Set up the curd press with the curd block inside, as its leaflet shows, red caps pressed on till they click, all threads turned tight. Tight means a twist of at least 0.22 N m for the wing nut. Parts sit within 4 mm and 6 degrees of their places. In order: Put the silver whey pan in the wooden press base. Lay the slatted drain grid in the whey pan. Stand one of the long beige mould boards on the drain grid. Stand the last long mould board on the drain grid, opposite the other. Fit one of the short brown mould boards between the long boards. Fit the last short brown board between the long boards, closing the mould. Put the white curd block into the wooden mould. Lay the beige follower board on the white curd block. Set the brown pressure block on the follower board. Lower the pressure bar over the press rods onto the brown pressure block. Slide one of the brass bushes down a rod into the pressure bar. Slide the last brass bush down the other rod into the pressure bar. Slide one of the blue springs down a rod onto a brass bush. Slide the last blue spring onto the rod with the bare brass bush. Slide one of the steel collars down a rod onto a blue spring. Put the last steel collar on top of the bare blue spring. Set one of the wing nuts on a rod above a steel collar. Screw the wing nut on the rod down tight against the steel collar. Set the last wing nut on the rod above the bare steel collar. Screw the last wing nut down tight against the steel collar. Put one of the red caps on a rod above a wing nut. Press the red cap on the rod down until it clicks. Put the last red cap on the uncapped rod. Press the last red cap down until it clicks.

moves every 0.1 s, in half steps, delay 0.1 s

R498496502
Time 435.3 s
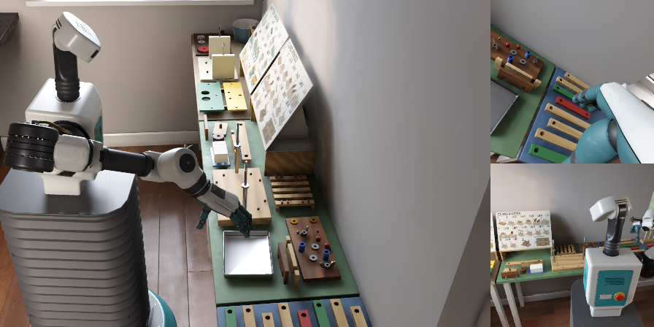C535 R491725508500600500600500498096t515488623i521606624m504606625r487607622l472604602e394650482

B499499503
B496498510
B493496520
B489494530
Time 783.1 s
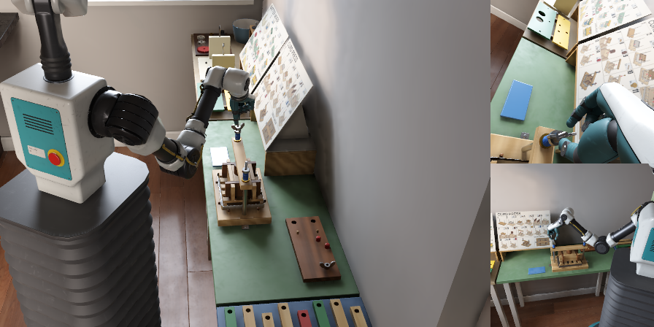C535 R499733657500600500514500599010t515528624i516564624m506543573r490540565l479539559e458721575

R500496498500410500500
R498494498502442502500
R496494500502474502500
hold
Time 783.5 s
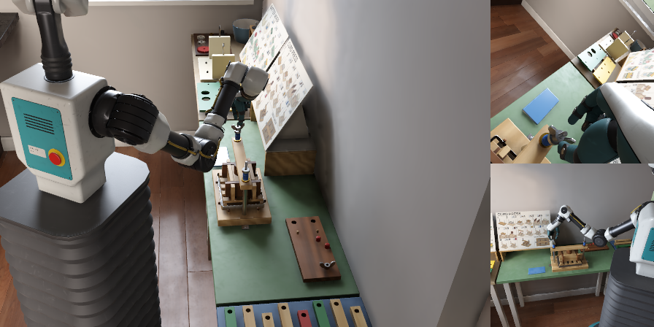C535 R500733656500600500461500592015t515526624i515568625m506543574r490540566l479539559e470715576

hold
R496496498
R498498498500504500500t500489500i500512500
R500498500500508500500
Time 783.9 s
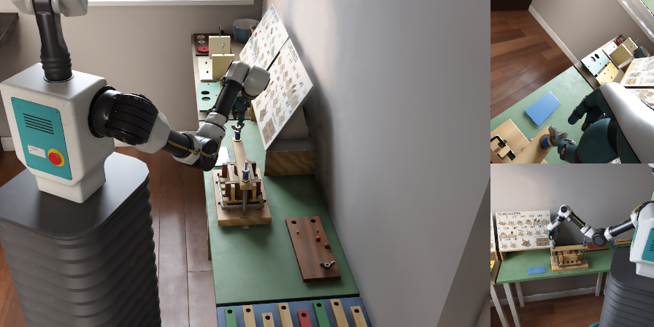C535 R499733657500600500458500591015t515526624i515568625m506543574r490540566l479539559e470715576

R500496500500514500500
R498496500500516498500
R498496500500516498500
R500496502500516500500
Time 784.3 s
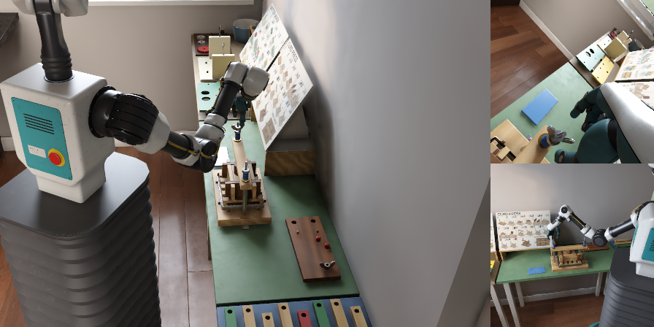C535 R500733657500600500466500594031t514515624i515579625m506543574r490540566l479539559e469716576

R502494502500516500500
R502496500500516500500
R500496500500516500500
R500498500500518500500
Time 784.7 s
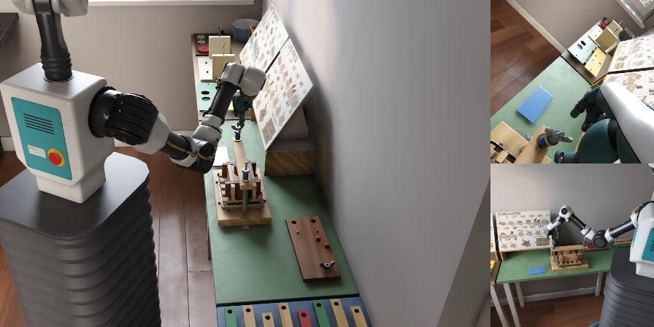C535 R500732657500600500477500597032t515515624i515580625m506543574r490540566l479539559e467717575

R498496500500516498500
R498496500500516498500
R500494502500516500500
R502496502500516500500
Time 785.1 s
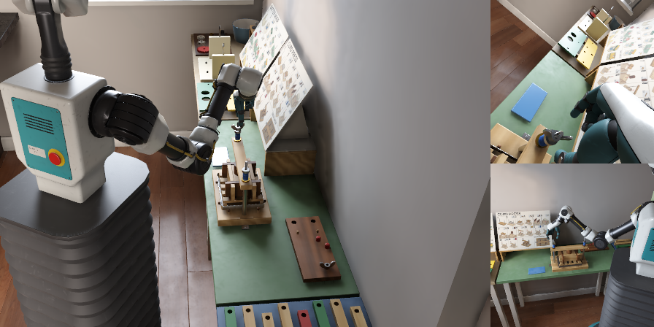C535 R501732657500600500489500599032t515515624i515580625m506543574r490540566l479539559e465718575

R502496500500516500500
R500496500500516500500
R500496500500516500500
R498496502500516498500
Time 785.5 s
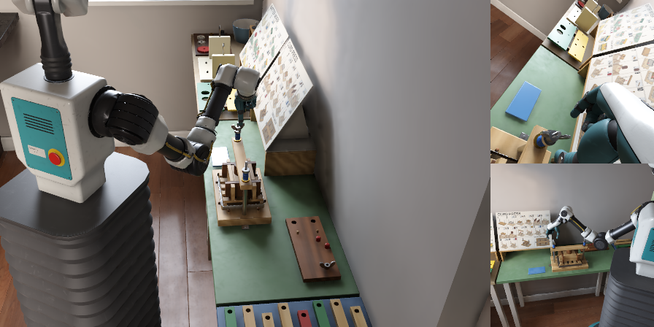C535 R502732658500600500500500600032t515515624i515580625m506543574r490540566l479539559e463719576

R500496500500518498500
R500496500500518500500
R500496500500516500500
R500496502500516500500
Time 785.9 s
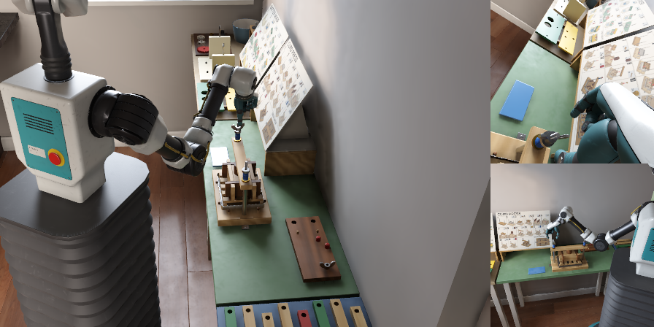C535 R502732658500600500510500599032t515515624i515580625m506543574r490540566l479539559e461720576

R500496502500516500500
R500496500500516498500
R500496500500516498500
R500496500500516500500
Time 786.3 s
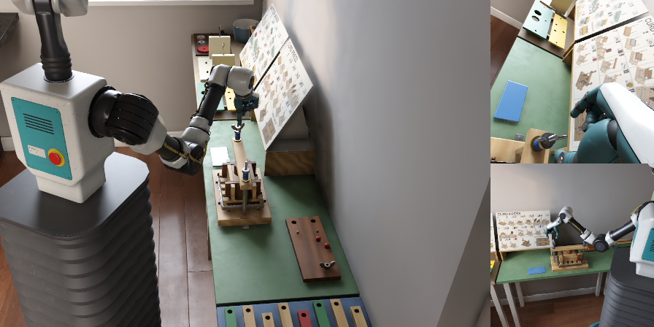C535 R503732659500600500523500597032t515515624i515580625m506543574r490540566l479539559e459720577

R500496502500516500500
R500496502500516500500
R500496500500516500500
R500496500500514500500
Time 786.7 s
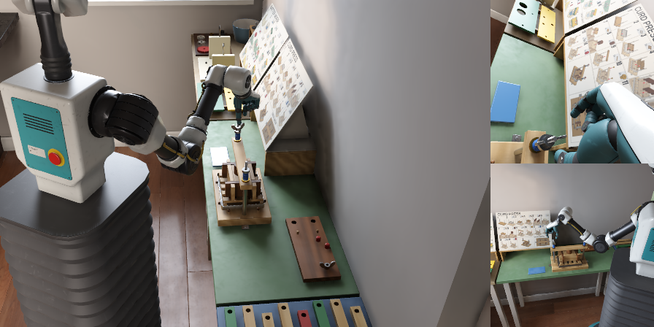C535 R503732659500600500532500595032t515515624i515580625m506543574r490540566l479539559e457720578

R500504500500510498500
R498516500
R496524498
R496526498500500500500
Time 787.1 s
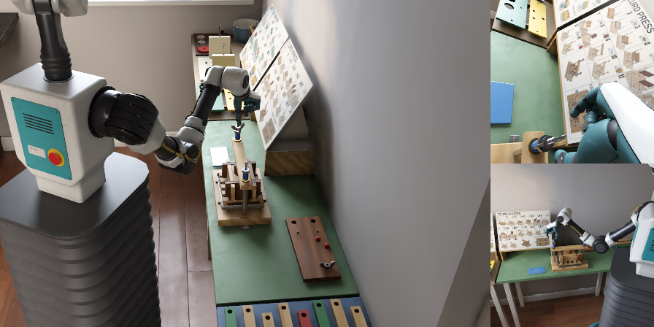C535 R504734659500600500539500592032t515515624i515580625m506543574r490540566l479539559e456720578

R498520498
hold
hold
hold
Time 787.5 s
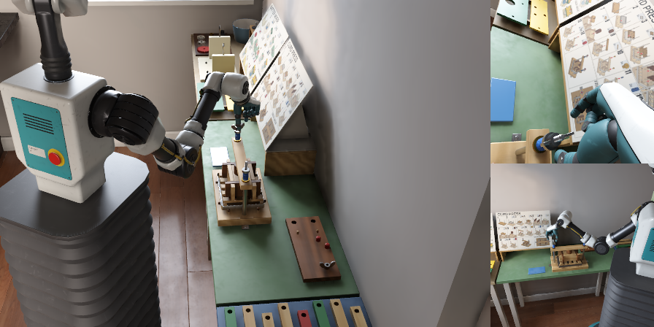C535 R504738659500600500539500592032t515515624i515580625m506543574r490540566l479539559e455722576

R488496499500498500500
R478496498500496500500
R468496504500494500500
R465496514500492500500
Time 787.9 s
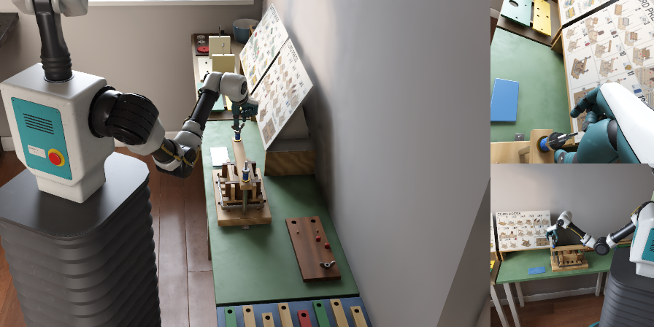C535 R501738659500600500537500593032t515515624i515580625m506543574r490540566l479539559e454722576

R468496528500490500500
R477496538500488500500
R489496545500488500500
R501496548502488500500t507508501
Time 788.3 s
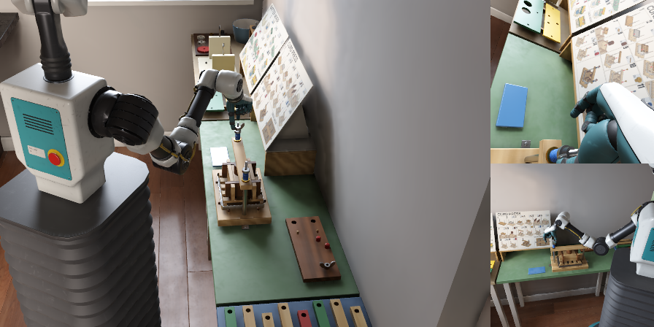C535 R497738664500600499531501595041t508505623i515580625m506543574r490540566l479539559e451720579

R513496541502490500500t510515501
R521496537504492500500t511522501
R524496530504494500500t510530500
R520496525504494500500t509535499
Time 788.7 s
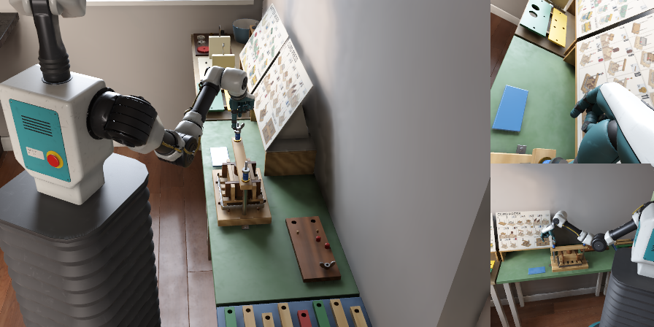C535 R500738668501600499524501597054t512493623i515580625m506543574r490540566l479539559e455716583

R509494519t508539498
R501494518t506542496
R491488521t504544495
R483480521504502502500t501517501i500494500
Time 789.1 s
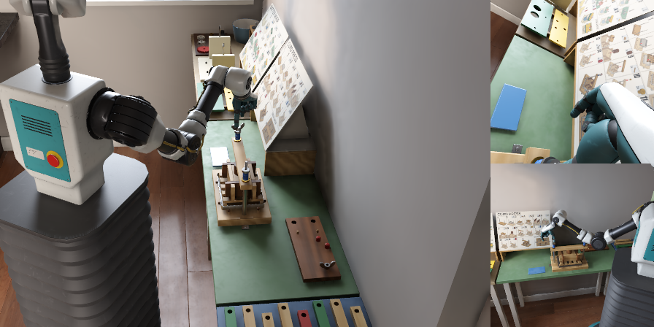C535 R502738667501600498521502598050t517496624i515580625m506543574r490540566l479539559e457714583

R483470519t499505501i500488500
R489464511i500491500
R495470486t502514501i501495499m500500499r500500499
R495474462t503531500i502486496m500500497r500500497l500500498
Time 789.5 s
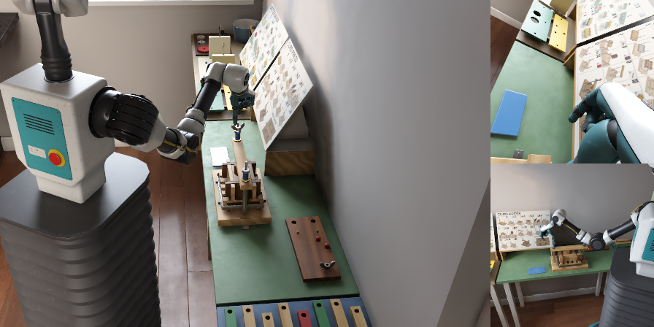C535 R499734669500600500522500598044t514498624i515570625m506543574r490540566l479539559e456715584

R496490442t503541494i505471489l501500497
R496494440t503538490i505469487m500500497r500500497
R497498454t499497501i497510504m500500503r500500502l500500502
R498498472500494500500t499492503i496517508m500500503
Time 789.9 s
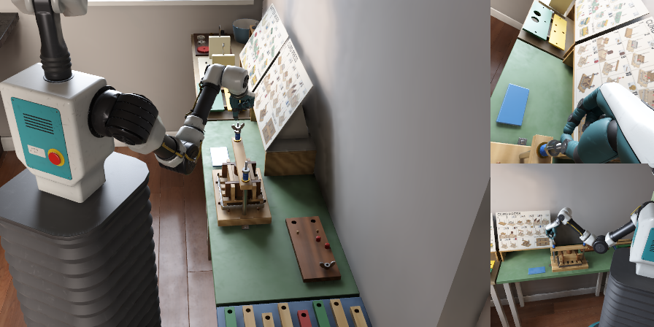C535 R499732659500600500522500598000t516536620i519545617m506543571r490540563l479539557e456720578

R497498488498462500500i497517507m500501500r500501500l500500501
R496498496498428500500t500498501i499509502m500500501r500500501l500500501
R498496498500410500500m500500501r500500501
R500496498502412500500
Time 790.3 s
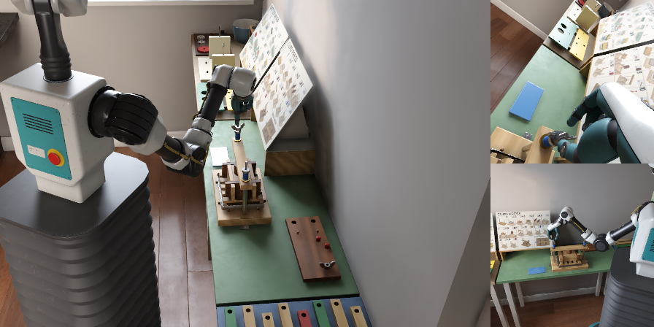C535 R499733657500600499483501598013t515526624i515566625m506543574r490540565l478539559e465719575

R498494498502440500500
hold
R494494498500494502500
R496496498
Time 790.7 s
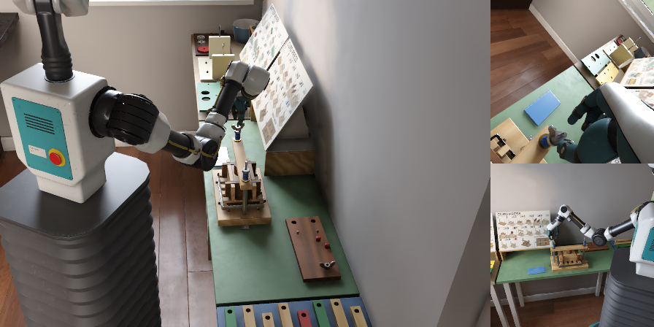C535 R499733657500600500457500590014t515526624i515567625m506544574r490540566l478539560e470715576

hold
hold
R500498500500506500500t500488500i500512500
R500498500500512500500
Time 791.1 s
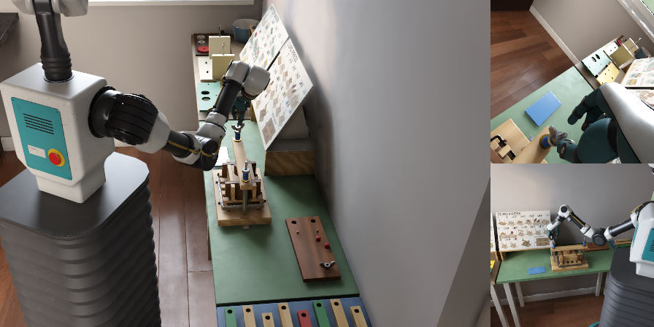C535 R499733657500600500457500591015t515526624i515567625m506544574r490540566l478539560e470715576

R500496500500516500500
R500496500500518498500
R500496500500518498500
R500496502500516500500
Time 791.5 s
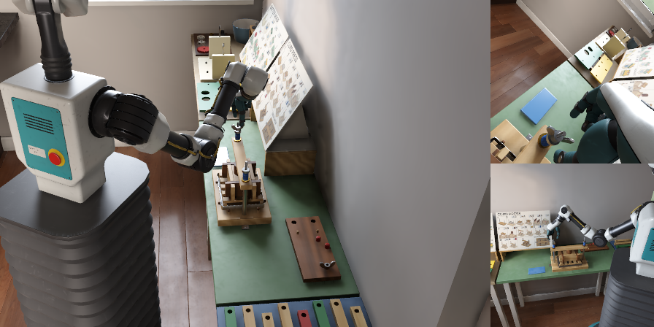C535 R500733657500600500468500595032t515514624i515579625m506544574r490540566l478539560e469716576

R502496502500516500500
R500496500500516500500
R500496500500516500500
R500496500500516500500
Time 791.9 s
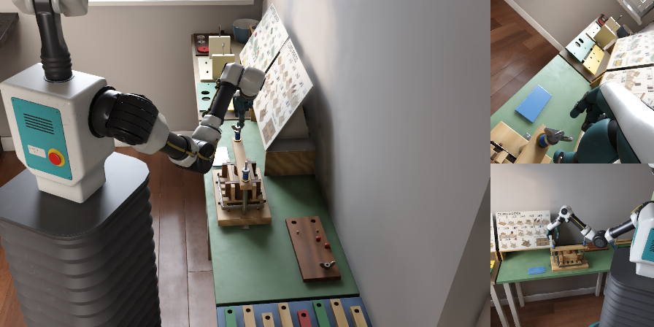C535 R501732657500600500479500598032t515514624i515579625m506544574r490540566l478539560e467717576

R500496500500516498500
R500496500500518498500
R500496500500518500500
R500496500500516500500
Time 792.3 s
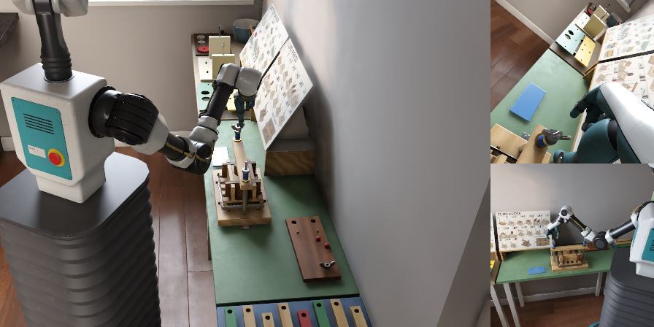C535 R501732657500600500490500600032t515514624i515579625m506544574r490540566l478539560e465718576

R500496500500516500500
R500496502500516500500
R500496502500516500500
R500496500500516498500
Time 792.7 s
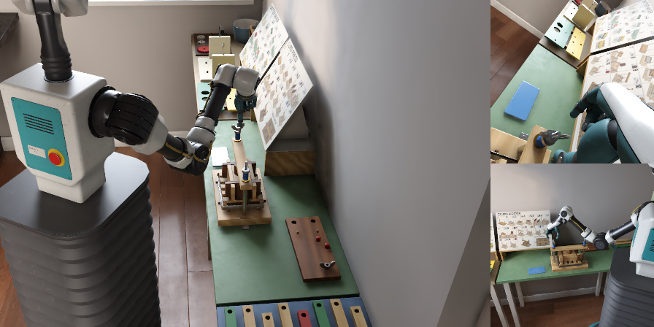C535 R502732658500600500502500600032t515514624i515579625m506544574r490540566l478539560e463719576

R500498500500516498500
R500496500500518500500
R500496500500518500500
R500496500500516500500
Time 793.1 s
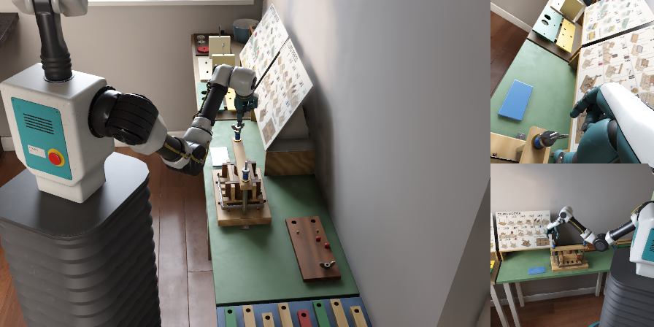C535 R502732658500600500513500599032t515514624i515579625m506544574r490540566l478539560e461719576

R500496500500516498500
R500496500500516500500
R500496500500516500500
R500496500500516500500
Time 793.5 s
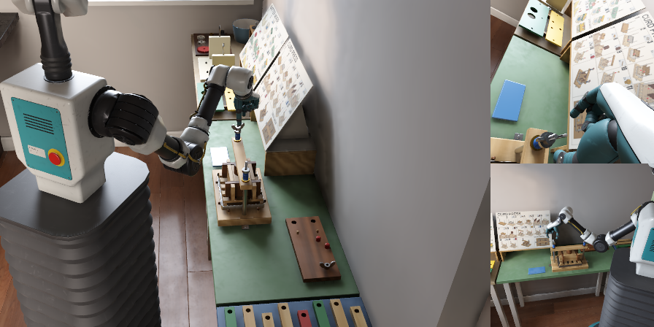C535 R503732658500600500524500597032t515514624i515579625m506544574r490540566l478539560e459720577

R500496500500516498500
R500496500500516498500
R500496500500516500500
R500500500500514500500
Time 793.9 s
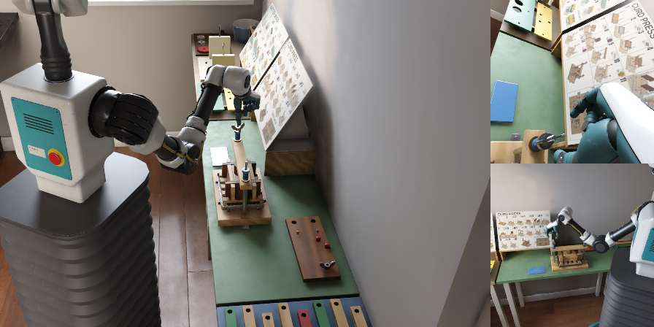C535 R504732658500600500535500594032t515514624i515579625m506544574r490540566l478539560e457720578

R500510500
R498520500
R498526500
R498524498
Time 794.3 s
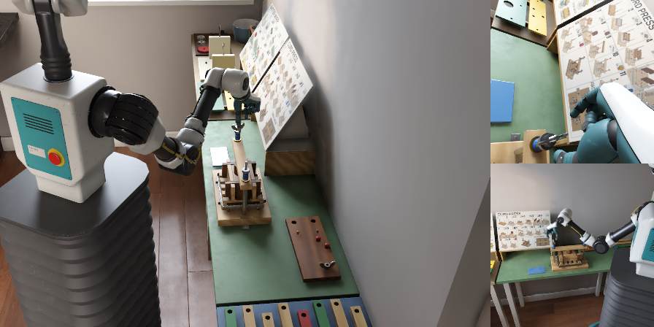C535 R504735659500600500540500592032t515514624i515579625m506544574r490540566l478539560e456721577

R496514498
hold
hold
hold
R490496497
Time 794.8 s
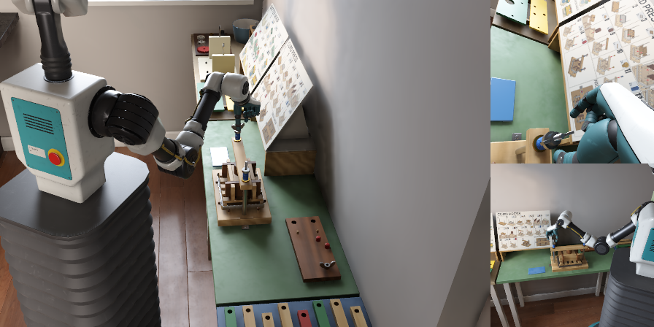C535 R504738659500600500539500592032t515514624i515579625m506544574r490540566l478539560e455722576

R480496497500496500500
R468498504500494500500
R465496514500492500500
R468496528500490500500
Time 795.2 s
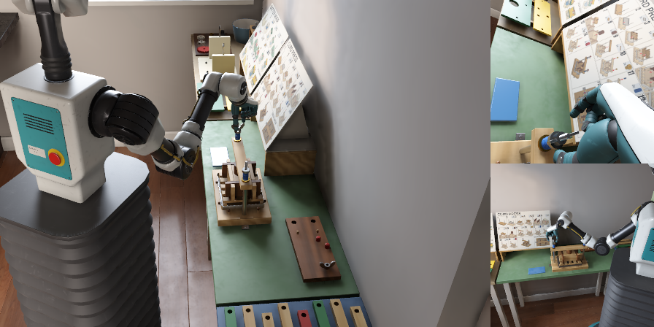C535 R501738659500600500538500593032t515514624i515579625m506544574r490540566l478539560e453722576

R477496540500488500500
R491496545500488500500
R503496546502488500500t506508500
R515496541502490500500t508515501
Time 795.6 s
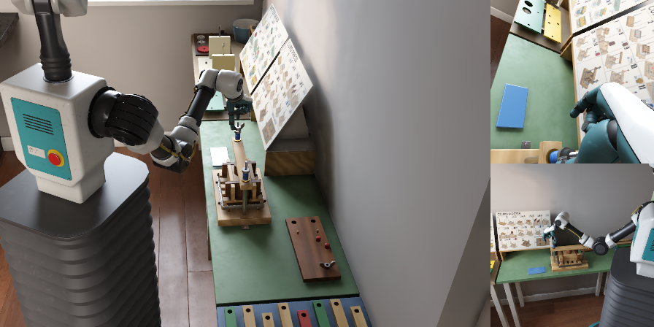C535 R497738665500600498529501596047t509500624i515579625m506544574r490540566l478539560e452718581

R523496537504492500500t508523500
R524496528504494500500t507529500
R522496523504494500500t506535499
Rt507537498
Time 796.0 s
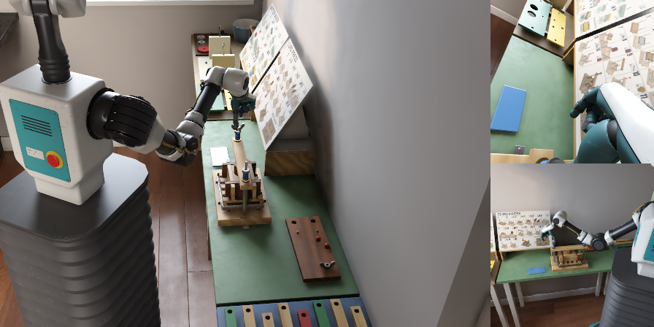C535 R501738668500600499524501597052t513495623i515579625m506544574r490540566l478539560e456715583

R503496518t504541496
R493490519t503543495
R485482519t500517501i500494500
R485470517t499510501i500497500
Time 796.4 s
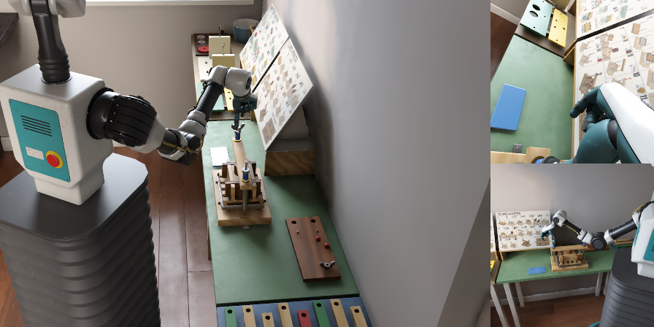C535 R502738667500600498522502597049t517497624i515579625m506544574r490540566l478539560e457715583

R491462511t501519501i501486498m500500498r500500498l501500498
R495472484t502533499i503475494m500500497r500500497l501500497
R495476464t503546495i504467488m500500497
R496490444t503538490i504470487m500500497r500500497l501500497
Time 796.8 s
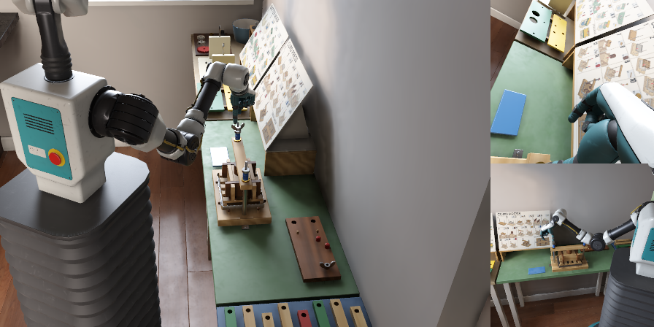C535 R500733668500600500522500598028t515511625i516565624m506544573r490540564l479539558e456715583

R496494440t502528489i503481491m500500497r500500497
R497496454t499491503i497518509m500500503r500500503l500500503
R496498472498494500500t499489504i496523509m500499504r500501504l500500503
R495498488498464500500t499489503
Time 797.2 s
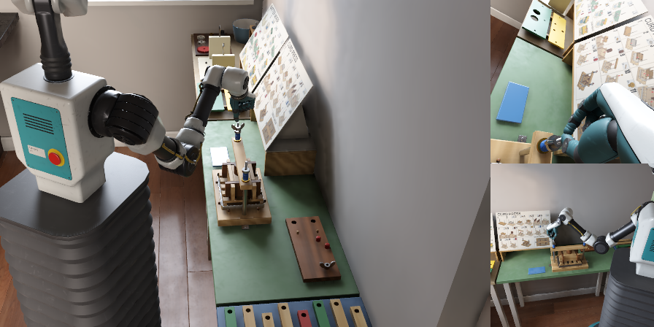C535 R500732657500600501522499597000t516535622i518551621m506543572r490540563l479539557e456722576

R496498496498430500500m500500501r500500502l500500501
R500496498500408500500t500498500l500500501
R500496498500408502500
R498494498502440502500
